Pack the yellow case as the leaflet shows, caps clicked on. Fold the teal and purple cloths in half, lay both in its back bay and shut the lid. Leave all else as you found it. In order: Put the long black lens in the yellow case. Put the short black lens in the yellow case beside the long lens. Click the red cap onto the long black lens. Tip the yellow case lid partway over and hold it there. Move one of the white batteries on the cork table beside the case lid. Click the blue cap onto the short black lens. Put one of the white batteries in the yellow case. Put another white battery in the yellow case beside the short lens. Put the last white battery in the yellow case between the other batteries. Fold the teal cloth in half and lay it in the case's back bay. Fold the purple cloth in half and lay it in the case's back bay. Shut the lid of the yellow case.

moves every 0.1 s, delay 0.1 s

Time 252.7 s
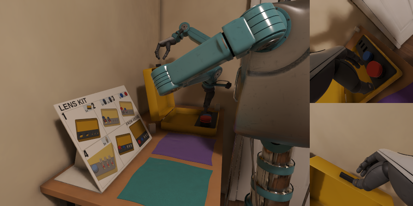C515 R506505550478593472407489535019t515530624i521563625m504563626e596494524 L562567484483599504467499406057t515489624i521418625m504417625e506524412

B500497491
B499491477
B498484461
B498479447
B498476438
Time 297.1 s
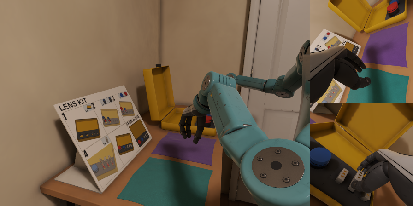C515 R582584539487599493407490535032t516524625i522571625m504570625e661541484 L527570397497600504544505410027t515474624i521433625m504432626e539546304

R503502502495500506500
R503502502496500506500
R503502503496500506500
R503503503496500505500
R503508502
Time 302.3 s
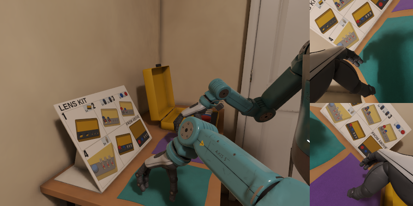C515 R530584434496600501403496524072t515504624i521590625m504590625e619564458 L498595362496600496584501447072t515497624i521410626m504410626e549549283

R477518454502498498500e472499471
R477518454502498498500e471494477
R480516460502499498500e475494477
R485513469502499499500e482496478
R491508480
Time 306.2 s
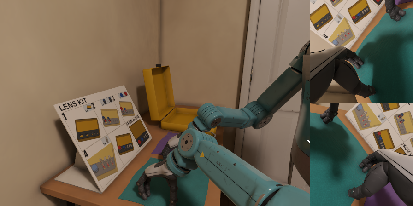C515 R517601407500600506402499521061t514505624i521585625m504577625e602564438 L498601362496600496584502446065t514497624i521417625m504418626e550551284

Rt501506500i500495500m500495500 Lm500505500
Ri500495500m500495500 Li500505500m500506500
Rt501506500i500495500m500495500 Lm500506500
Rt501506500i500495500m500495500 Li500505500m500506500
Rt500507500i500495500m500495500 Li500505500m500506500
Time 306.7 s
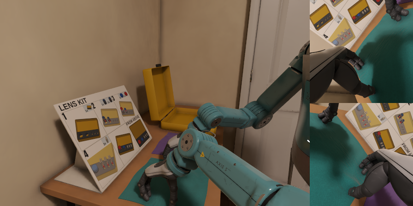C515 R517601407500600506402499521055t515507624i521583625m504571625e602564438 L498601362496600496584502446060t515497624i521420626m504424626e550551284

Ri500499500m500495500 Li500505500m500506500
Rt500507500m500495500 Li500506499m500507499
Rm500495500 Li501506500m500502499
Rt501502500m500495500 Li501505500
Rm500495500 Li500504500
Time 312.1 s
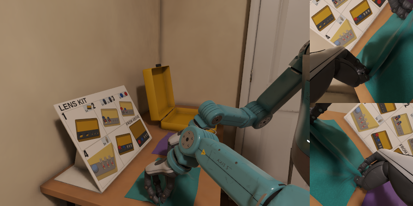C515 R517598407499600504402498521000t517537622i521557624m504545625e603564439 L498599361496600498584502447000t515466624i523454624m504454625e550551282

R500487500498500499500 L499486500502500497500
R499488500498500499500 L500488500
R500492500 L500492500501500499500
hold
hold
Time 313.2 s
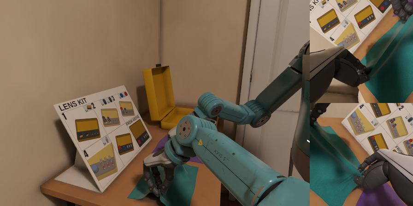C515 R517592407500600500402500521000t517537622i521557624m504545625e601562440 L498592362500600500585500447000t515466624i523454624m504454625e548548281

R500480500 L500479500
R500478500 L500477500
R500470501e489490504 L500470500
R500462502e484484511 L500463501
R499461511500498500500e482476525 L503461509500498500500
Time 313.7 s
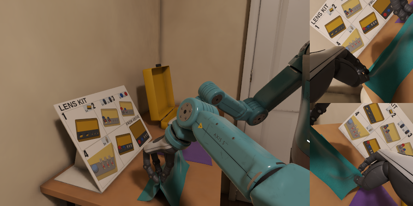C515 R517581407500600500402500521000t517537622i521557624m504545625e598560440 L498581362500600500585500447000t515466624i523455624m504454625e546544281

R499465522500496500500e486471537 L506465519500496500500
R499475535500493499500e498477540 L509475532500494500500
R499486544499491499500e509486536 L512486540499492500500
R498493548499491500500e515491533 L514493543499490499500
R497495548500491500500 L514495544500490500500
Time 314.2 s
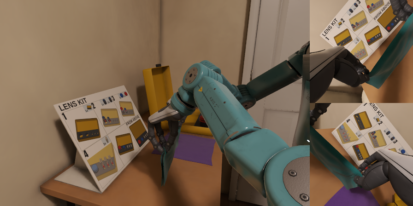C515 R517565424500600500401500510000t517537622i521557624m504545625e596547461 L503565376500600500590500456000t515466624i523455624m504454625e538543301

R498495547500491500500 L514495544500491500500
R498495545500491500500 L513495542500491500500e498496547
R498496538500493500500 L511496535500493500500e499494538
R498497527500495500500 L508497525500495500500e499492526
R499498513500497500500 L504499513500497500500e499494513
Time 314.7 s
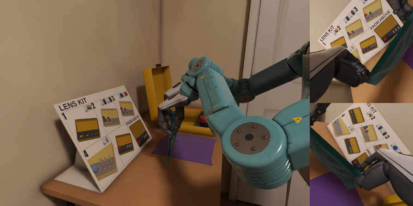C515 R516563445500600500400500496000t517538622i521557624m504545625e602543471 L509563396500600500595500470000t515466624i523455624m504454625e537541320

R500499504
hold
L500500499
hold
hold
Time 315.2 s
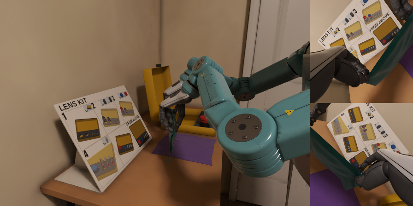C515 R515562449500600500400500493000t517538622i521557624m504545625e603542472 L510563399500600500596500472000t515466624i523455624m504454625e537540324

hold
hold
hold
hold
hold
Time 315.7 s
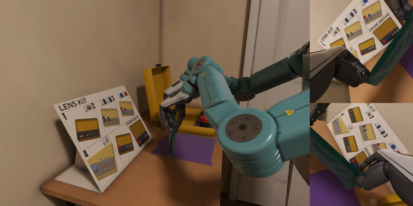C515 R515562448500600500400500493000t517538622i521557624m504545625e603542472 L510563399500600500596500472000t515466624i523455624m504454625e537540324

hold
hold
hold
hold
hold
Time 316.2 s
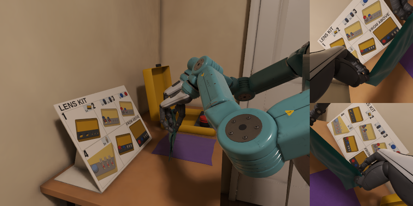C515 R515562448500600500400500493000t517538622i521557624m504545625e603542472 L510563399500600500596500472000t515466624i523455624m504454625e537540324

hold
hold
B500496499
B502488494
B503477488
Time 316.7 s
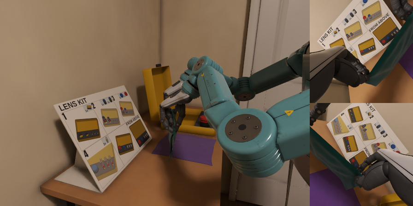C515 R516562449500600500400500494000t517538622i521557624m504545625e603542473 L510563400500600500596500472000t515466624i523455624m504454625e537540324

B504466483
B505456479
B506448475
B506442472
B506439470
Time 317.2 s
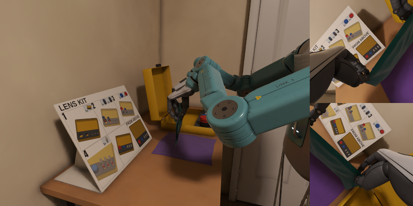C515 R529562482500600500400500502000t517538622i521557624m504545625e616542495 L520563433500600500593500464000t515466624i523455624m504454625e540540351

B507437469
B507438469
B506441470
B505445473
B505452477
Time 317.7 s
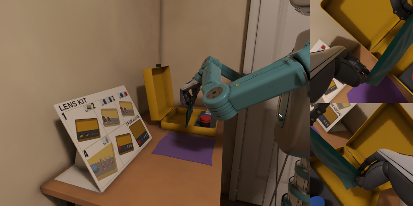C515 R557563531500600500401500514000t517538622i521557624m504545625e647542536 L541563484500600500588500453000t515466624i523454624m504454625e551540404

B505461481
B504471485
B502481490
B501492496
hold
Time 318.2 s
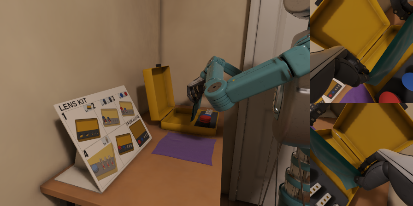C515 R569563549500600500402500519000t517538622i521557624m504545625e659542549 L551563503500600499586500448000t515466624i523455624m504454625e557540423

hold
hold
hold
hold
hold
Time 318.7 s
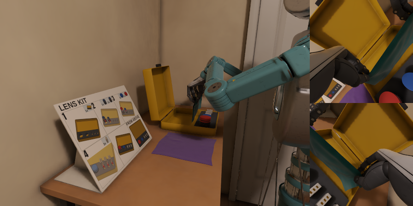C515 R568562548500600500402500519000t517538622i521557624m504545625e659542549 L551563502500600500586500448000t515466624i523455624m504454625e557540422

hold
hold
hold
hold
hold
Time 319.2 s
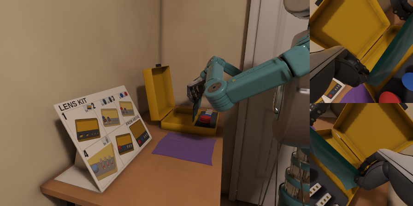C515 R568562548500600500402500519000t517538622i521557624m504545625e659542549 L551563502500600500586500449000t515466624i523455624m504454625e557540422

hold
hold
hold
hold
hold
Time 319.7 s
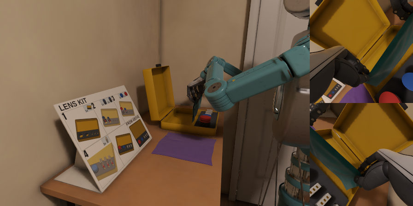C515 R568562548500600500402500519000t517538622i521557624m504545625e659542549 L551563502500600500586500448000t515466624i523455624m504454625e557540422

hold
R499510500 L499510500
R499520501 L499520501
R499526501 L499526501
R498528502 L498528502
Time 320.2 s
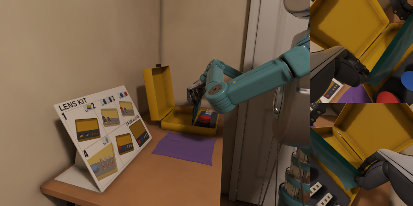C515 R568569549500600500402500519000t517538622i521557624m504545625e660545547 L550570502500600500586500449000t515466624i523455624m504454625e558543421

R496529502 L496529502
R493529504 L493529503
R487526506 L487526505
R482524507 L482524507
R479522508 L479522508
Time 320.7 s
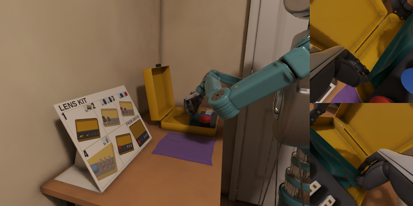C515 R564583551500600500402500519000t517538622i521557624m504545625e659548544 L546583504500600499586500448000t515466624i523455624m504454625e561547419

R478521508 L477521509
R477519509 L476519509e500496506
R477519509 L477518509e500495508
R478516508 L479517508e501496508
R481514507 L482514506
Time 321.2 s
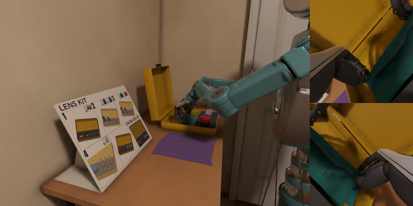C515 R551595556501600500402501519000t517538622i521557624m504545625e645545538 L533595509500600499586499449000t515466624i523455624m504454625e562545424

R484512506 L484511506
R487510505 L487510505
R492506503 L492506503
L497502501
hold
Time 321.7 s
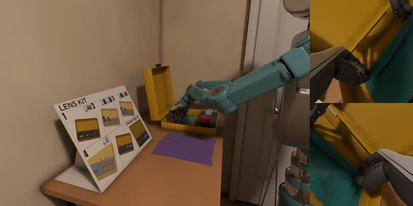C515 R545599558500600500402500519000t517538622i521557624m504545625e637541534 L527599512500600500586499448000t515466624i523454624m504454625e563544427

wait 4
L500501499
hold
hold
hold
Lt501485495i497507497m500503498
Lt501493498i498498500m500495500
Lt500501500i499488502m500489500
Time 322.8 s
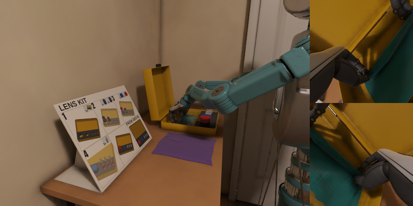C515 R545599558500600500402500519000t517538622i521557624m504545625e637541534 L527599511500600500586500448000t515466624i523454624m504454625e563544427

Lt500504500i500485501m500485500
Li499483501m500485500
Li499488500m500492501
Li499495500
Li500500499m500501500
